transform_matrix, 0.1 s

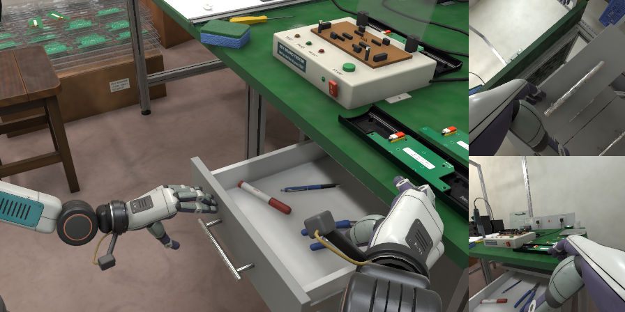R 519 -47 786, 0 80 -60, 90 26 34, 93, tips 15 -10 122, 21 103 119, 4 105 123, -13 105 119, -28 101 98. L 339 250 514, 69 10 -72, -72 -4 -69, 93, tips 15 10 122, 21 -103 119, 4 -104 123, -13 -105 119, -28 -102 98. Camera 256 -433 1198, 19 78 -60, 97 -24 0
right matrix: -0.429 0.903 -0.003 0.519 0.541 0.260 0.800 -0.047 0.723 0.342 -0.600 0.786; gripper: 0.093; thumb: 0.015 -0.010 0.122; index: 0.021 0.103 0.119; middle: 0.004 0.105 0.123; ring: -0.013 0.105 0.119; little: -0.028 0.101 0.098
left matrix: 0.095 -0.720 0.688 0.339 -0.995 -0.039 0.097 0.250 -0.043 -0.693 -0.720 0.514; gripper: 0.093; thumb: 0.015 0.010 0.122; index: 0.021 -0.103 0.119; middle: 0.004 -0.104 0.123; ring: -0.013 -0.105 0.119; little: -0.028 -0.102 0.098

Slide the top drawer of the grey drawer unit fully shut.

right matrix: -0.430 0.903 -0.003 0.519 0.541 0.260 0.800 -0.047 0.723 0.342 -0.600 0.786
left matrix: 0.113 -0.715 0.690 0.391 -0.993 -0.059 0.101 0.263 -0.032 -0.697 -0.716 0.514; middle: 0.004 -0.105 0.123; ring: -0.014 -0.106 0.119
